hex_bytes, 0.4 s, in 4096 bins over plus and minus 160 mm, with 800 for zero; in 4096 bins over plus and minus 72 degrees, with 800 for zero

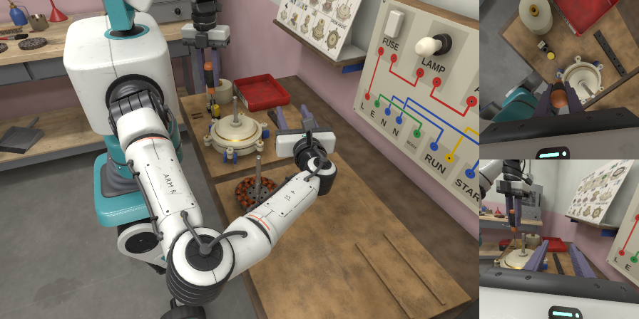R 127 440 674, -7 6 100, 100 -1 7, 55. L -102 444 860, 0 100 0, 97 0 -23, 29. Base. Camera 649, -2 67 74, 100 2 0

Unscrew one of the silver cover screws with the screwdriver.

80080080080080080092D8037FC7B57FC807AF1FFF800800800
